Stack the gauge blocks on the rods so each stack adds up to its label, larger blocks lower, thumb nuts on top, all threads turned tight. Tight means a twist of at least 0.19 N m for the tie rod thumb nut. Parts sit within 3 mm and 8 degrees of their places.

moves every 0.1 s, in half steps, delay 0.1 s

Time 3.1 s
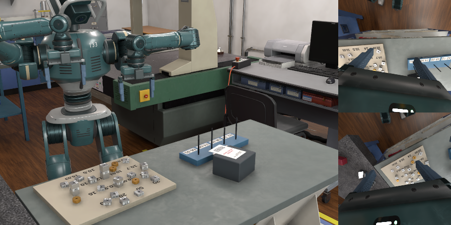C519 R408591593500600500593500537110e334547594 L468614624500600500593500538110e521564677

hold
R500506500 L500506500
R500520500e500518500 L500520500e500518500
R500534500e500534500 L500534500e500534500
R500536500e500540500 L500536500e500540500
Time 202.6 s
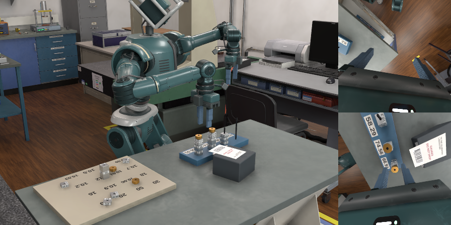C519 R531635603501600500563500422036e460595585 L575622720500600500540500592110e575571795

R426520424498510500500
R426520424498510500500
R424520425500510500500
R424520427500510500500
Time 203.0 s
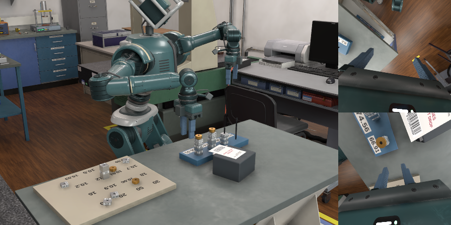C519 R514640587500600500557500418036e440591587 L575622720500600500540500592110e575571795

R426518426500508502500
R426518424500508502500
R426520424498510500500e455488518
R424520427498510500500
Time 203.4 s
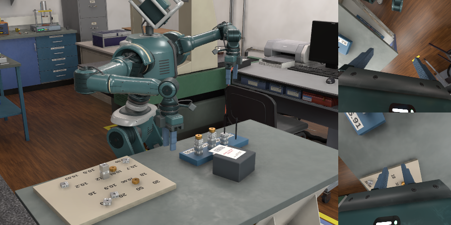C519 R497644570500600501552501414036e426586592 L575622720500600500540500592110e575571795

R426518426500508500500
R424520425500508500500
R424520425500510500500
R426520426500510500500
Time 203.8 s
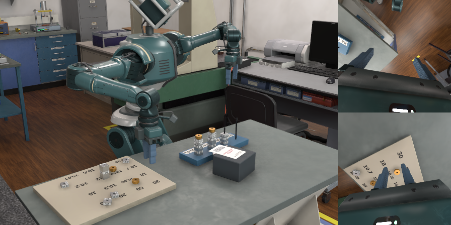C519 R480649554500600500545500411036e419584596 L575622720500600500540500592110e575571795

R426520424498510500500
R428524428498510500500
R437526436500508500500
R447526448500508502500
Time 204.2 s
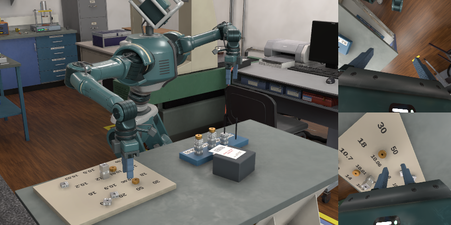C519 R464653538500600500538500408036e419583596 L575622720500600500540500592110e575571795

R466524467498508502500
R484518483
R494510493
hold
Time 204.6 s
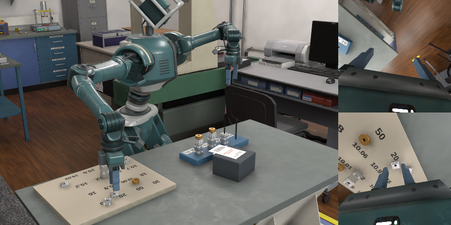C519 R456658530500600500534500406036e422585594 L575622720500600500540500592110e575571795

hold
R500500500
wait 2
R500508500
R500516500
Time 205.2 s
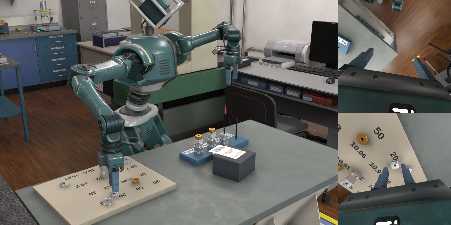C519 R455659529500600500534500406036e422585594 L575622720500600500540500592110e575571795

R500526498
R500530498
R500524500
R500514502
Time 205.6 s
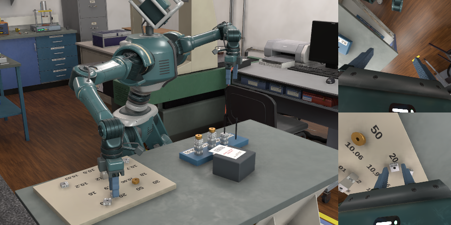C519 R455664529500600500534500406036e424586593 L575622720500600500540500592110e575571795

R500506500
hold
hold
R500500500500502500484
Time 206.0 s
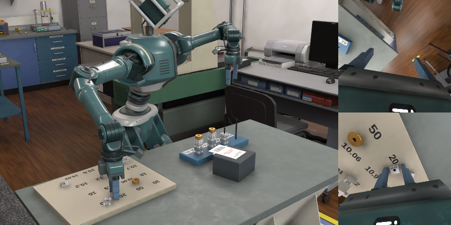C519 R455666529500600500534500406036e424586593 L575622720500600500540500592110e575571795

hold
R500502500
hold
hold
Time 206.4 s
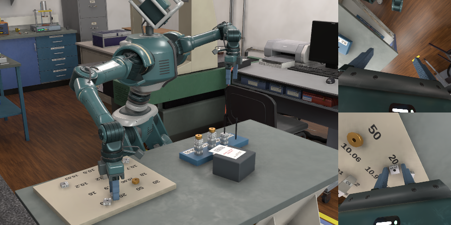C519 R455666529500600500533500406036e424586593 L575622720500600500540500592110e575571795

hold
hold
hold
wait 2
R500486500
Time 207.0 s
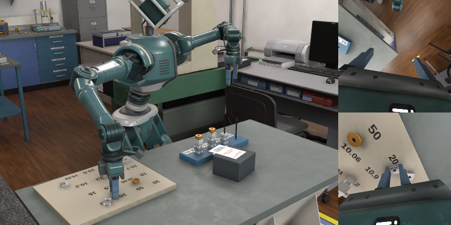C519 R455666529499600500533500406023e424586593 L575622720500600500540500592110e575571795

R503470503
R518450516
R534436533e474490514
R550440550500498500500e476492513
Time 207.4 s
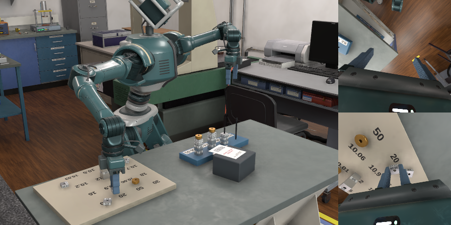C519 R457660531500600500533500406023e422585594 L575622720500600500540500592110e575571795

R563456562500496500500e480496513
R569470569502494500500
R572476572502492500500
R572482574502490500500
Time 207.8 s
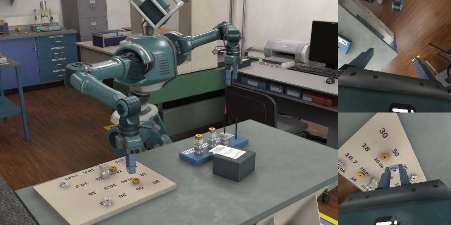C519 R470649543500600500536500407023e418584596 L575622720500600500540500592110e575571795

R573484572502490500500
R573484572500492498500
R574484574500492500500
R574484574502492500500
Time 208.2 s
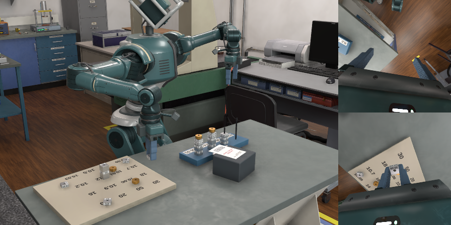C519 R486646559500600500542500409023e421584595 L575622720500600500540500592110e575571795

R573486572502492500500
R572486572500492500500
R572484572500492500500
R573484572502492498500
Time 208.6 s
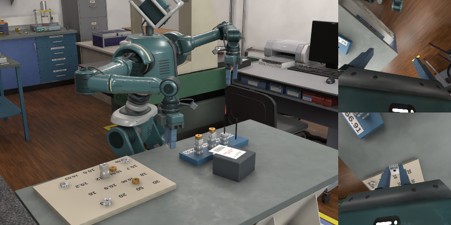C519 R502642575500600500548500412023e429588590 L575622720500600500540500592110e575571795

R573484572502490498500
R573484572500490500500
R574484574500492500500e585512485
R574484574500492500500e588508490
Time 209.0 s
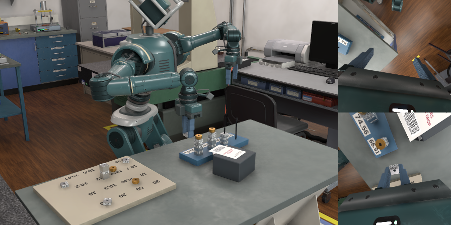C519 R519638591500600500554500416023e445593586 L575622720500600500540500592110e575571795

R573484572500492500500e594512497
R572486572502492500500
R572486572502492500500
R573486572500492500500
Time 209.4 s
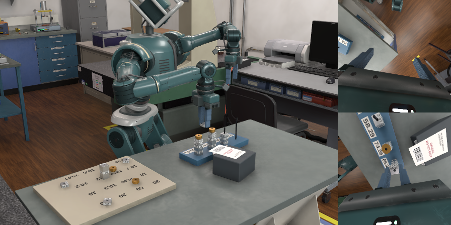C519 R535635607500600500559500419023e465595585 L575622720500600500540500592110e575571795

R572488572500492500500
R563494564500490498500
R551500552500492498500
R534508533502494500500
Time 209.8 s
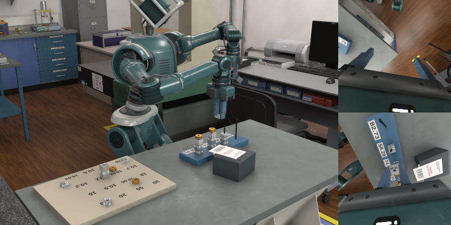C519 R551633622500600500564500423023e486596590 L575622720500600500540500592110e575571795

R518512518502496500500
hold
R500502502
hold
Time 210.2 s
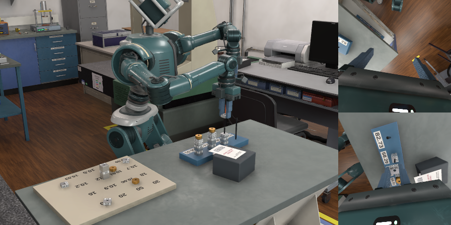C519 R556634627500600500566500425023e492597592 L575622720500600500540500592110e575571795

hold
hold
R500508500
R500520500
R502532500
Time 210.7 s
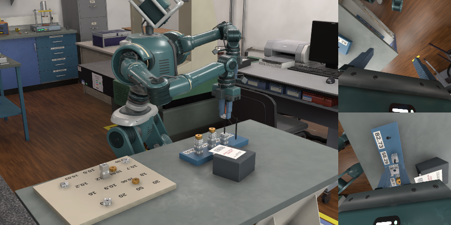C519 R556636627500600500566500425023e491598592 L575622720500600500540500592110e575571795

R502540500
R500538500
R500530500
R500520500
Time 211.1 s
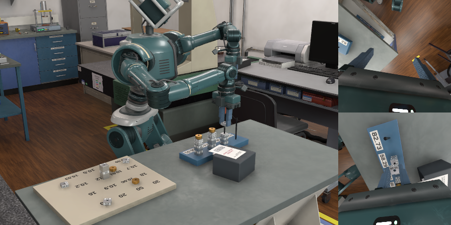C519 R556644627500600500566500425023e491601593 L575622720500600500540500592110e575571795

R500512500
hold
hold
R500500500
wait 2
R500508500
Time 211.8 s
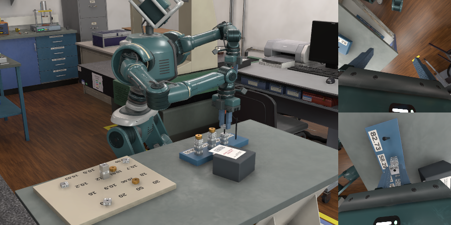C519 R556646627500600500566500425023e490602593 L575622720500600500540500592110e575571795

R500516500
R500522502
R500522502
R500518500
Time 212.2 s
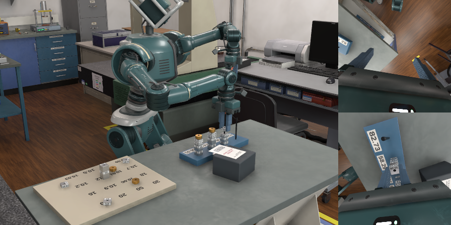C519 R556649627500600500566500425023e490603593 L575622720500600500540500592110e575571795

R500510500
R500504500
hold
hold
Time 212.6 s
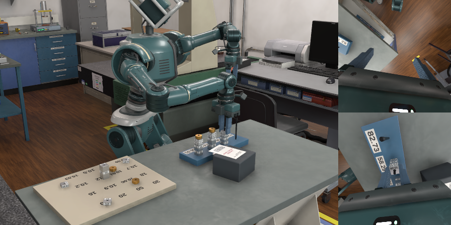C519 R556652627500600500566500425023e490604593 L575622720500600500540500592110e575571795

R500500500500500500513
hold
R500498500
hold
hold
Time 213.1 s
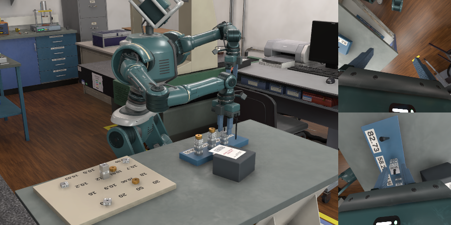C519 R556652627500600500566500425036e490604593 L575622720500600500540500592110e575571795

hold
R500486500
R498468498
R492440492
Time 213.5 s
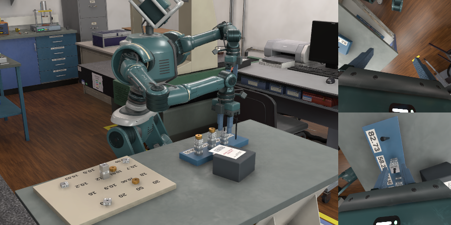C519 R556649627500600500566500425036e490604593 L575622720500600500540500592110e575571795

R482422482
R461426464
R443444447500498500500
R430472436500492500500
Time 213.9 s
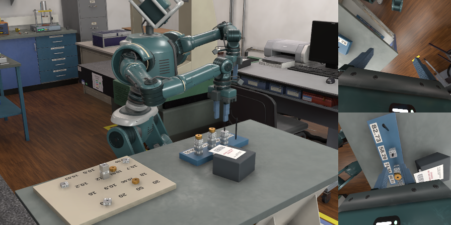C519 R549634621500600500566500425036e486598590 L575622720500600500540500592110e575571795

R425496429498484500500
R422514427498476502500
R423522429500470502500
R423524429500466500500
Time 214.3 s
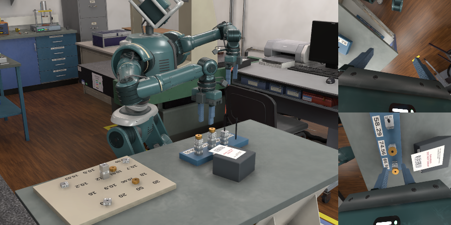C519 R533634606500600500576500435036e465595585 L575622720500600500540500592110e575571795

R423524429500466500500
R423524429500466500500
R425526429500466500500
R425526429500466502500
